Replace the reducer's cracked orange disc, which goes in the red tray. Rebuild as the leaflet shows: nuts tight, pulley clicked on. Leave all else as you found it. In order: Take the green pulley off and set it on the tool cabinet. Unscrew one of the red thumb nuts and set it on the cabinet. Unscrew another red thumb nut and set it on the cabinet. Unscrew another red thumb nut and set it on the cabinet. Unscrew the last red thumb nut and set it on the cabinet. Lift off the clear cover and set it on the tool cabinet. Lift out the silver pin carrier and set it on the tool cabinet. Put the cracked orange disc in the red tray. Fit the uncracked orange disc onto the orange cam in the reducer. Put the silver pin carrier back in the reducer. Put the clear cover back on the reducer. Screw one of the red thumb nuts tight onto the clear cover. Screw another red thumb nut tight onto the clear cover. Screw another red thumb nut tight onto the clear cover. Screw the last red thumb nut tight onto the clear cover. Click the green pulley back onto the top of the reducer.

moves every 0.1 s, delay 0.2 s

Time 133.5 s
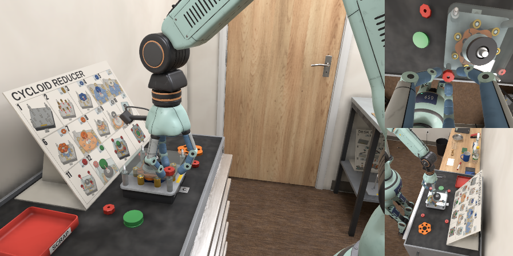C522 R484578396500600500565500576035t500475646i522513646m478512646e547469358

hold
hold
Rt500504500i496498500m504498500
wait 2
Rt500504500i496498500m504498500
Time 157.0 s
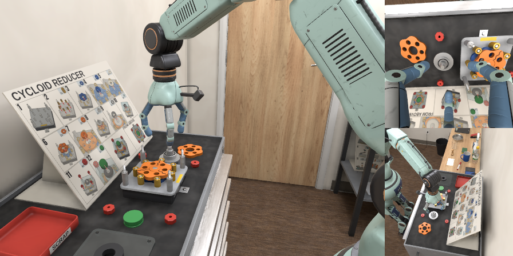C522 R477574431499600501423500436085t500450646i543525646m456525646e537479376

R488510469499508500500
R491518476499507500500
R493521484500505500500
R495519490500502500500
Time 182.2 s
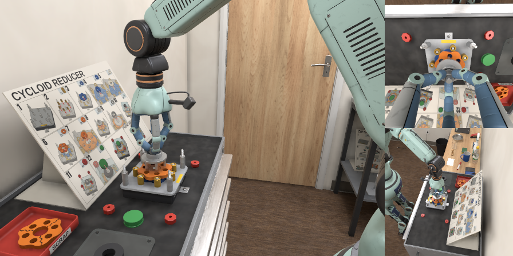C522 R474573412500600500430500429014t500486645i513507645m487507646e539475367

hold
R501505500500499500500
R501509500500499499500
R501511500
R500511500
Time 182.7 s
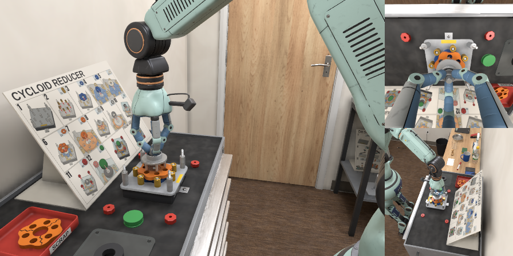C522 R474576413501600500431500428014t500486645i513507645m487507646e538475367

R500510500
R500508500
R500505500
hold
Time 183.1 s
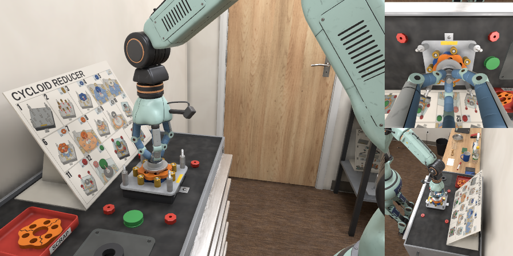C522 R474580413501600500431500428014t500486645i513507645m487507646e537476368

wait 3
R500501500t500509495i488493493m512493493
Rt500499500i499500500m501500500
R500500500t500498500i502501500m498501500
Rt500496500i503502500m497502500
Rt500490500i509505500m491505500
Rt500476500i522513500m479513500
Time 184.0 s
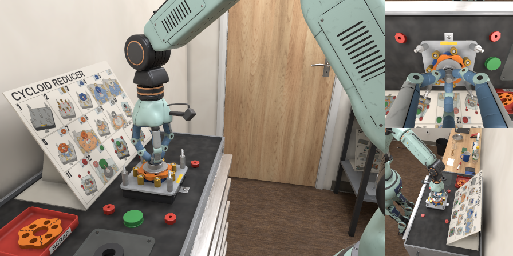C522 R474580413501600500431500428020t500482646i516509646m484509646e537476368

Rt500480501i518511501m482510501
Ri512507501
Rm496502500
hold
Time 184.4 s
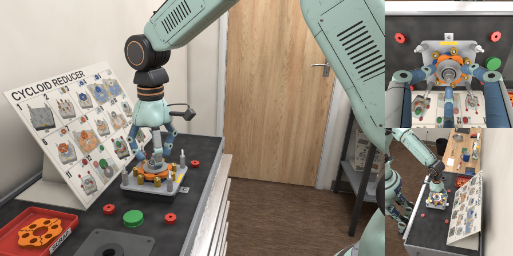C522 R474580413501600500431500428061t500461646i533519646m467519647e537476368

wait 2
R500499500
hold
R500493500
R500482500
R499476495
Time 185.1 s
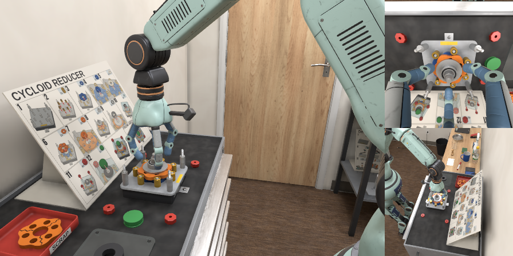C522 R474579413501600500431500428063t500460647i534520647m466519646e537476368

R497479486
R494489474
R491501462
R489511454
